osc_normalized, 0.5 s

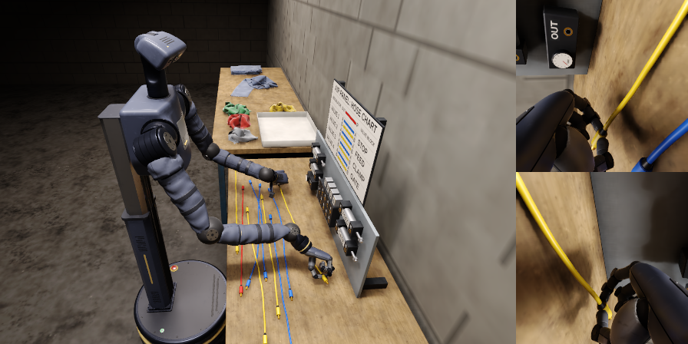R 640 -352 28, 10 -67 -73, 99 15 0, 1, tips 16 35 105, 21 58 108, 7 44 62, -10 42 56, -22 42 51. L 548 289 28, -10 67 -73, -99 -15 0, 2, tips 17 -35 106, 18 -59 108, 7 -44 62, -10 -42 56, -22 -42 51. Base. Camera 320 -1067 989, 7 84 -54, 100 -7 1

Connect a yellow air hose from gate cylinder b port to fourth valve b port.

[-0.013, 0.008, 0.106, 0.000, 0.000, 0.000, 1.00, 0.002, -0.006, 0.003, 0.000, 0.000, 0.000, 0.000, 0.000, 0.000, -0.006, 0.011, -0.004, 0.000, 0.000, 0.000, -0.012, -0.010, 0.106, 0.000, 0.000, 0.000, 1.00, 0.000, 0.000, 0.000, 0.000, 0.000, 0.000, 0.000, 0.000, 0.000, -0.003, -0.009, -0.004, 0.000, 0.000, 0.000, 0.000, 0.000, 0.000]
